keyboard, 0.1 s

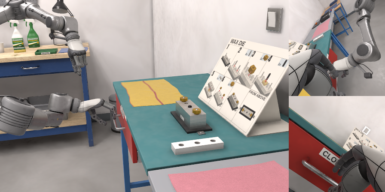R -182 498 1229, 56 82 11, 81 -57 16, 34, tips 14 26 134, 25 76 135, 6 76 135, -11 77 131. L -324 294 1330, 0 100 0, -52 0 85, 24, tips 14 -23 134, 16 -79 136, 7 -47 80, -11 -44 71. Base. Camera 1278, -1 31 95, 100 4 0

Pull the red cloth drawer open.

R> d3 f4 w1 L> x1
